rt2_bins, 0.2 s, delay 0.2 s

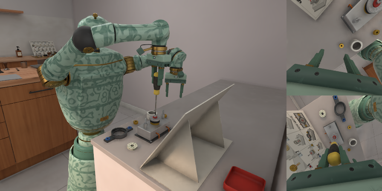R 500 52 256, 0 0 -100, -98 20 0, 29. L 473 247 142, 0 -1 -100, -81 -58 0, 64. Base. Camera 960 -550 447, -63 70 -32, 74 67 2

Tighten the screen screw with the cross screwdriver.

0 128 128 127 128 128 209 211 128 128 128 128 128 128 106 128 128 128
